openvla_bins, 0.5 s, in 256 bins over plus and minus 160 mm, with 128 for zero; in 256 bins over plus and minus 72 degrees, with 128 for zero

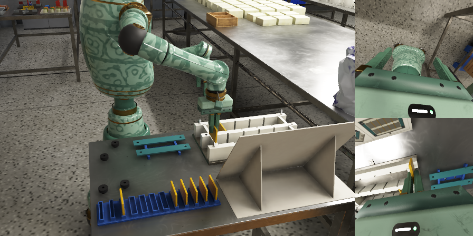R 128 39 1205, -1 88 47, -97 11 -22, 5. L 129 -154 1794, -1 88 47, 24 46 -86, 110. Base. Camera 1545, 1 -88 -47

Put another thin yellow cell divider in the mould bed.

183 117 175 128 128 128 0 128 128 128 128 128 128 255 128 128 128
